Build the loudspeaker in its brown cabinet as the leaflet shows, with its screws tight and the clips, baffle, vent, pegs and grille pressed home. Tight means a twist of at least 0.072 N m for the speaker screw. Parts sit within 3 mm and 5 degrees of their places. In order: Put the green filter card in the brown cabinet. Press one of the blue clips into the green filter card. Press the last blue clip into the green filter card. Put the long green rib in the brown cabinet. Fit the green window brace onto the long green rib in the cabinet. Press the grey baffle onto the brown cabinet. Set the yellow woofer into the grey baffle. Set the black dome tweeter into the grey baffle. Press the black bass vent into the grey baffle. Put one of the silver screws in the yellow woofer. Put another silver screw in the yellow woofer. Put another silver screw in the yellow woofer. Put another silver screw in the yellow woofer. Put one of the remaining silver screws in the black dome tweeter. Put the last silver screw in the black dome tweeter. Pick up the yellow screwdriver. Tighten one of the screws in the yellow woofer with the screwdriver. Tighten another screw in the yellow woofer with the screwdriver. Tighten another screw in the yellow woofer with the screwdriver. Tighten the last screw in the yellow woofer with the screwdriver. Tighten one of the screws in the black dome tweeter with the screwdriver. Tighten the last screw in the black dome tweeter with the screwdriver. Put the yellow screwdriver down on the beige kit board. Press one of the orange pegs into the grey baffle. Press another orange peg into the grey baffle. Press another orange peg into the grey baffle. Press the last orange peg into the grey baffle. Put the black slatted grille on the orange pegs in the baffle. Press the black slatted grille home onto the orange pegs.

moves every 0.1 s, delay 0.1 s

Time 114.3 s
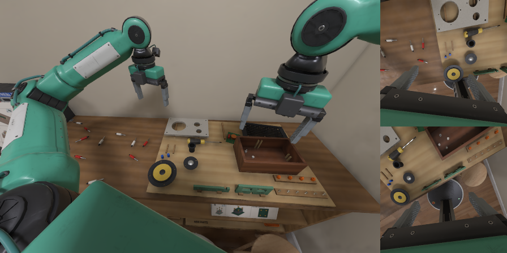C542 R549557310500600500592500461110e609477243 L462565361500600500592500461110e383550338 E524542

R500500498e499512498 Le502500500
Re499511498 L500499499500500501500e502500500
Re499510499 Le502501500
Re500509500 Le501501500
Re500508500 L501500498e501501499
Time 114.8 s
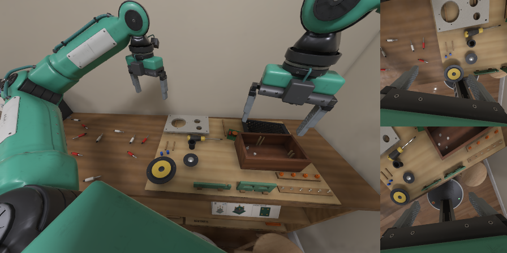C542 R549551310500600500592499461110e609476241 L462558361500600500592500461110e383543337 E524542

hold
Re499505500 Le501501500
hold
hold
hold
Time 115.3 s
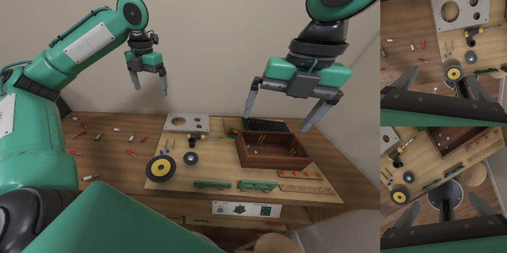C542 R549548310500600500592499461110e608476240 L462555361500600500592500461110e384541337 E524542

hold
E496501
E476508
E447518
E421527
E412530
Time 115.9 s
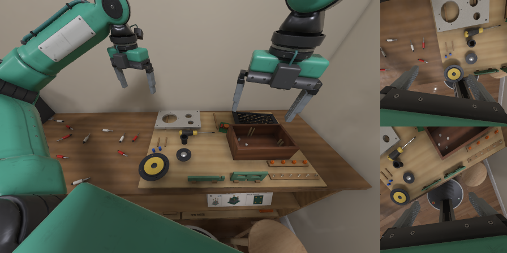C545 R539548315501600500596499472110e606475254 L447555356500600500596500472110e372540323 E517545

E427525
hold
R501500499
hold
hold
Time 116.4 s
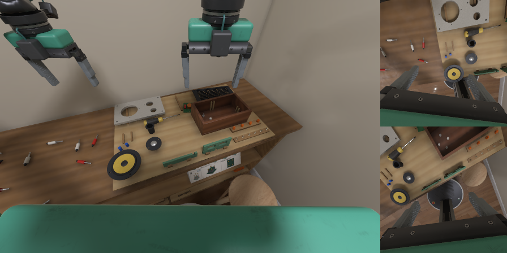C551 R513546325501600500600499501110e595474285 L413553336500600500600500501110e351539282 E500550

hold
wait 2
R500504504500503500460e500508510
R499510512500508500460e500515520
R497518522500513500460e498520530
R495523529500517501465e493518530
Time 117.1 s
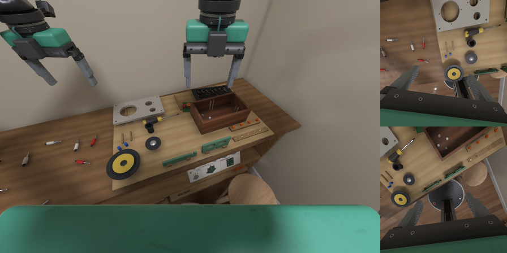C551 R512547327501600500600499497085e595476290 L412552336500600500600500502110e351538282 E500550

R494527532500519501500e486512524
R494527532500520500500e482510521
R494526532501520500500e485516526
R495527532501520500500e487520527
R495527533501520500500
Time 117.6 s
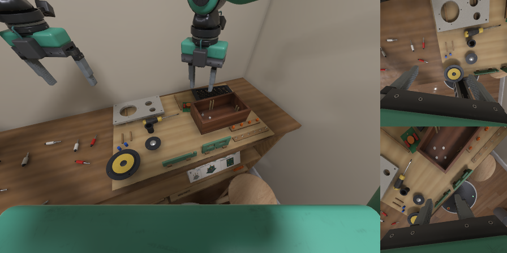C551 R509561344500600499593499464050e589484303 L412553336500600500600500502110e351538282 E500550

R495527533500520500500e484520524 L501499499
R494526532500520500500e487524526
R495527532501520501500
R495527533501520500500
R495526533501520500500e482524521
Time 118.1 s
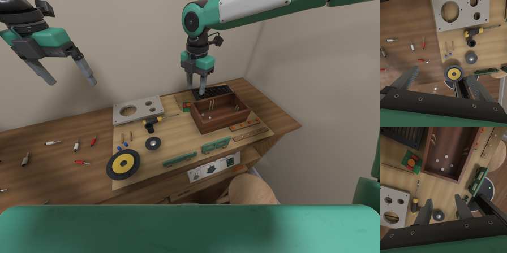C551 R505576361500600499574499433050e581494315 L412553336500600500600500502110e351538281 E500550

R493526532501519500500e484529523
R494527532501520500500
R494527532501520501500
R495526533501520501500e483534520
R495526533501520500500e482536519
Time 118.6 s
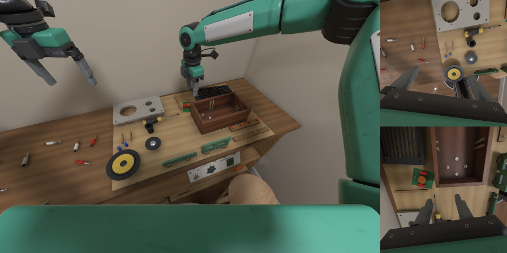C551 R501590379500600499545499411050e572507325 L412553335500600500600500502110e351538281 E500550

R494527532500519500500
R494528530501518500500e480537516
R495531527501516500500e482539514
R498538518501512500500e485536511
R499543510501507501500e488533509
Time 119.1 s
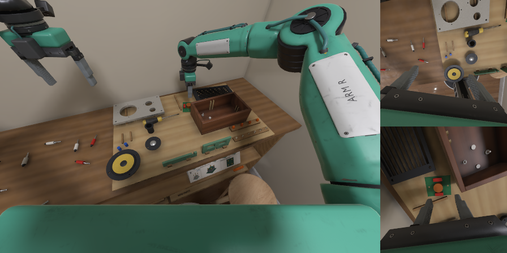C551 R498606395500600499512499401050e563525333 L412553335500600500600500502110e351538281 E500550

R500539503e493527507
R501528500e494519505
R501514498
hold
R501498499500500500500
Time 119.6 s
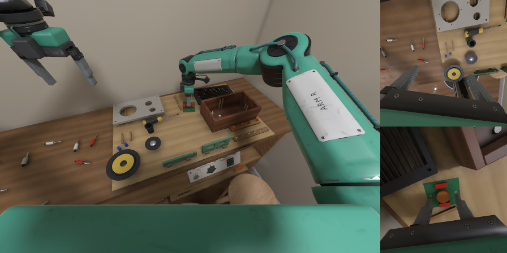C551 R498623398500600500506500400050e560536335 L413552335500600500600500502110e351538281 E500550

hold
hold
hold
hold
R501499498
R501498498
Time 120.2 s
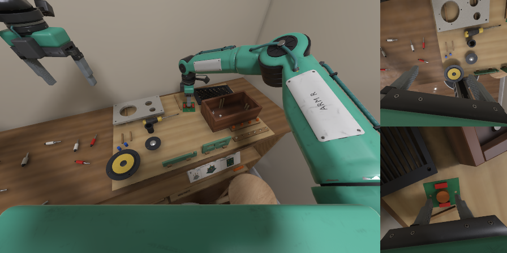C551 R498622398500600500506500400050e559536336 L412552335500600500600500502110e351538281 E500550

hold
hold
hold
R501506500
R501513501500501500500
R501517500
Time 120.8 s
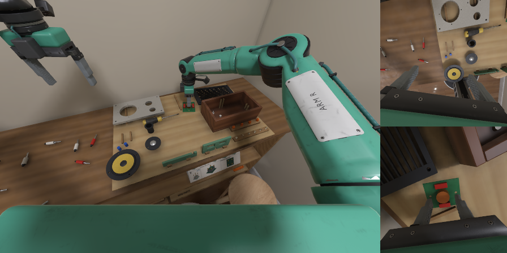C551 R498623398500600500506500400050e560536336 L412552335500600500600500502110e351538281 E500550

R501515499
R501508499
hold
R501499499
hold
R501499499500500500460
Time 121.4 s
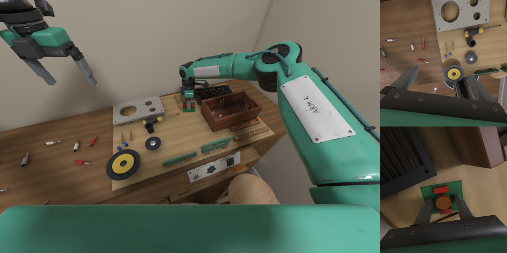C551 R498629399500600500505500400050e559540336 L413552335500600500600500502110e351538281 E500550

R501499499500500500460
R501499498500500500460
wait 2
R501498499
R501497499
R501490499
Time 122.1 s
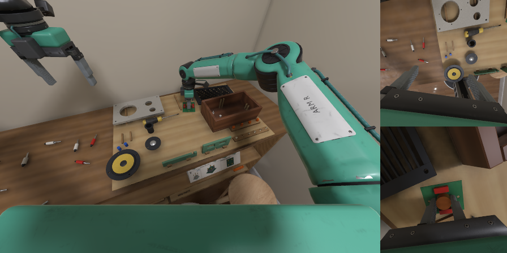C551 R498629398500600500505500400031e559540336 L412552335500600500600500502110e351538281 E500550

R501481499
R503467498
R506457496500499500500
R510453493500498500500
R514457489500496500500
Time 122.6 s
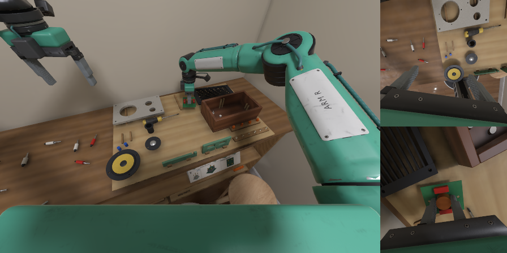C551 R499617398500600500506500400031e562533335 L413552335500600500600500502110e351538281 E500550

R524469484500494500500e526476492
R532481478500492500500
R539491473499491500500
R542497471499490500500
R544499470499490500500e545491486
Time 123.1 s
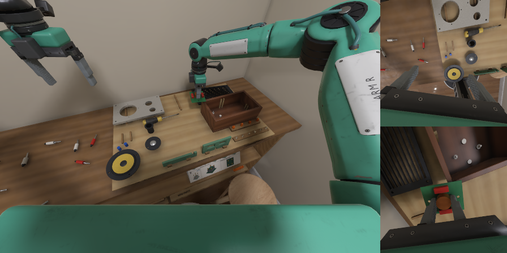C551 R510604391500600500516500401031e579521330 L413553335500600500600500502110e351538281 E500550

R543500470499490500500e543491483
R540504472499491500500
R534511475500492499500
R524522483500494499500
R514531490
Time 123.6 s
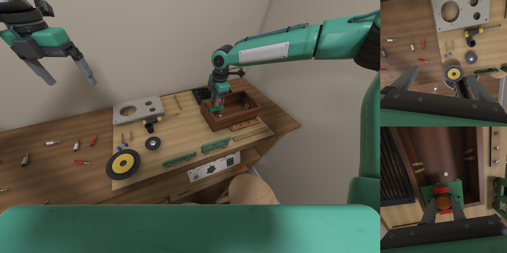C551 R532606375500600500534500406031e601517322 L412552335500600500600500502110e350538281 E500550

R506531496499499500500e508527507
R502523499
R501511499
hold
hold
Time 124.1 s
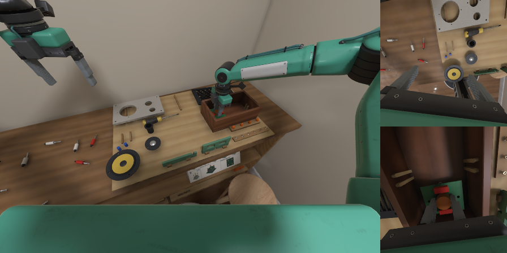C551 R536619373501600499537499407031e605526324 L412553335500600500600500502110e350538281 E500550

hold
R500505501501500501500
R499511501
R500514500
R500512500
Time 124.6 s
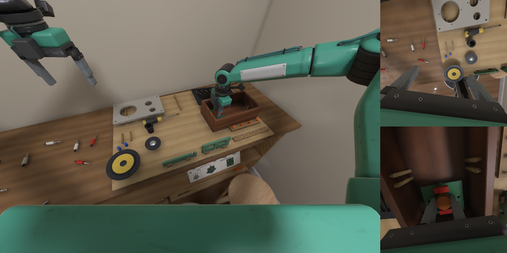C551 R535621373500600500537500407031e605528324 L412553335500600500600500502110e350538281 E500550

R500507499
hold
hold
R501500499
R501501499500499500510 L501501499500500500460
